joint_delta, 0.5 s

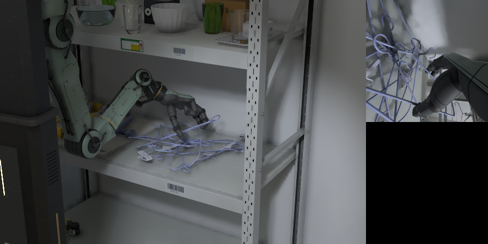R joints 8 9 111 -41 -83 -6, 562 -233 129, -21 -59 -78, 91 -40 6, 96, tips 20 -2 149, 31 113 150, 9 112 150, -13 52 68. Torso joints 607. Base. Camera -1274 -1101 901, 84 41 -35, 44 -90 -1

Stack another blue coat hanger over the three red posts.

R450508508399509490485t501524501i499489501m500487499r500499500 B500500500
